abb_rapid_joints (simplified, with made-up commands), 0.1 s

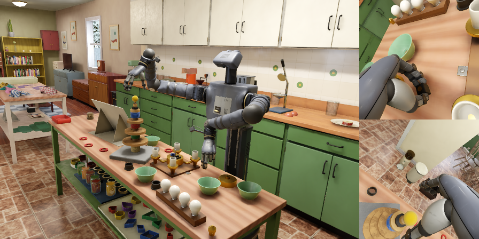R joints 99 58 -54 98 -104 103 -146, 530 -333 430, 0 0 -100, 100 -2 0, 96, tips 15 -12 123, 21 106 124, 4 106 125, -13 107 122, -28 104 102. L joints 93 24 -119 127 52 -96 144, 416 114 59, 0 0 -100, -82 -57 0, 17, tips 15 -29 124, 24 -61 126, 6 -62 125, -10 -40 59, -21 -40 53. Torso joints 633. Base. Camera 1496 921 663, -71 -66 -26, -69 73 3
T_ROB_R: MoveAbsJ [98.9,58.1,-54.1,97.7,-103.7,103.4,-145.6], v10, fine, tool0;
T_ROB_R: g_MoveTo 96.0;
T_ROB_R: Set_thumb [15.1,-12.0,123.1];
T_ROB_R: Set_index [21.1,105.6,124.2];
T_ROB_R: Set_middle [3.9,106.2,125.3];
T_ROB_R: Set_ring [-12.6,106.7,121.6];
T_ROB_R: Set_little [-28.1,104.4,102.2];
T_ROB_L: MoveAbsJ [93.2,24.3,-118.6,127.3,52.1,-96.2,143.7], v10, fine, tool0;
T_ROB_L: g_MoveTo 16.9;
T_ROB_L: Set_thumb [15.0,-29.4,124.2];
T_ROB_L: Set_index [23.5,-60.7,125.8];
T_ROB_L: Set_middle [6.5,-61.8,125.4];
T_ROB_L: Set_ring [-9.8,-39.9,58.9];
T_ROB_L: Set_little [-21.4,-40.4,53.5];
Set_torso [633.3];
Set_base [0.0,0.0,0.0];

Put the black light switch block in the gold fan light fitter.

T_ROB_R: MoveAbsJ [99.0,58.1,-54.1,97.6,-103.7,103.5,-145.7], v10, fine, tool0;
T_ROB_L: MoveAbsJ [97.3,24.2,-116.5,127.3,52.8,-92.4,134.2], v300, fine, tool0;
T_ROB_L: g_MoveTo 1.9;
T_ROB_L: Set_thumb [16.9,-47.1,118.6];
T_ROB_L: Set_index [22.1,-50.7,122.9];
T_ROB_L: Set_middle [6.0,-54.0,122.3];
T_ROB_L: Set_ring [-9.8,-40.9,57.6];
T_ROB_L: Set_little [-21.3,-41.3,52.1];
